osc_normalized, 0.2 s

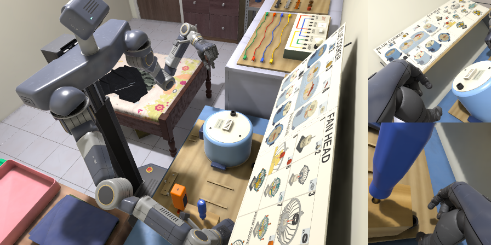R 653 -273 67, 1 10 -100, 48 87 9, 29, tips 15 16 124, 15 78 125, 6 43 74, -10 40 66, -22 39 60. L 364 359 314, 50 -36 -79, -64 46 -62, 22, tips 15 -21 124, 15 -73 126, 7 -44 74, -10 -40 66, -21 -40 59. Base. Camera 758 -603 1003, -37 60 -71, 90 42 -10

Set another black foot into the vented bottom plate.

[-0.016, 0.021, -0.068, 0.000, 0.000, 0.000, 0.53, 0.000, 0.032, 0.000, 0.000, -0.032, 0.000, 0.000, 0.000, 0.000, 0.000, 0.000, 0.000, 0.000, 0.000, 0.000, 0.000, 0.000, 0.000, 0.000, 0.000, 0.000, 0.53, 0.000, 0.000, 0.000, 0.000, 0.000, 0.000, 0.000, 0.000, 0.000, 0.000, 0.000, 0.000, 0.000, 0.000, 0.000, 0.000, 0.000, 0.000]
